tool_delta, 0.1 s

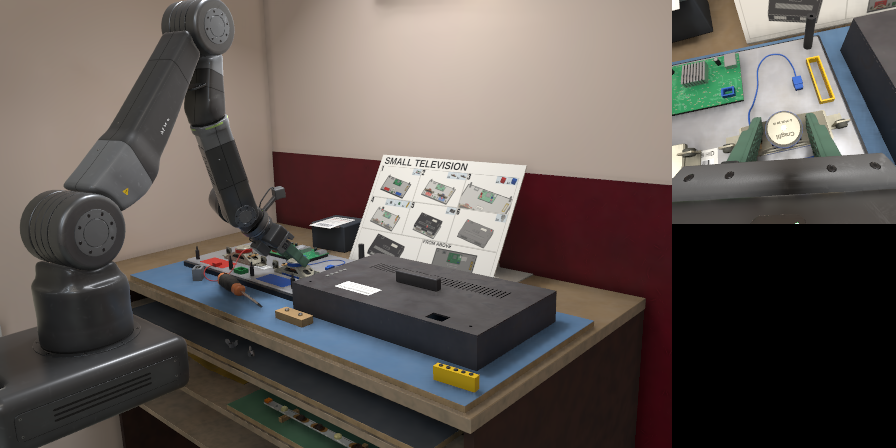R -110 414 1440, 57 71 42, 60 0 -80, 50. Base. Camera 482, -1 23 97, 100 4 0

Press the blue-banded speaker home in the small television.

R500500500500500500482 B500500500
